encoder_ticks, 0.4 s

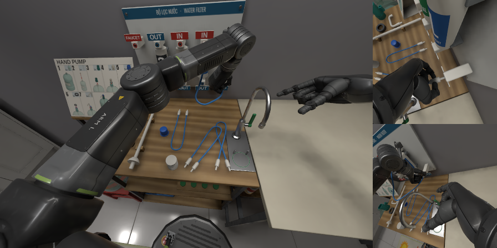R joints -39 121 53 101 -33 42 -146, 524 -159 246, -28 81 -52, 95 16 -28, 72, tips 15 -12 123, 15 106 124, 6 44 74, -10 40 66, -21 39 60. L joints 106 1 -83 46 72 -98 157, 698 34 149, 43 -37 -82, 22 -84 49, 2, tips 15 -34 106, 18 -57 109, 7 -45 62, -10 -43 56, -22 -41 51. Torso joints 182. Base. Head 18 39. Camera 173 24 482, 62 24 -75, 30 -95 -6
1600,3425,2649,3199,1674,2521,391,72,15,-12,123,15,106,124,6,44,74,-10,40,66,-21,39,60,3257,2063,1098,2569,2869,929,3832,2,15,-34,106,18,-57,109,7,-45,62,-10,-43,56,-22,-41,51,182,0,0,2048,2252,2492

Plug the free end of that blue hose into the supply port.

1604,3422,2647,3204,1672,2520,394,72,15,-12,123,16,106,124,6,43,74,-10,40,66,-22,39,60,3253,2088,1106,2640,2869,912,3876,0,20,-58,91,24,-33,91,7,-45,63,-10,-43,56,-22,-42,50,182,0,0,2048,2251,2492
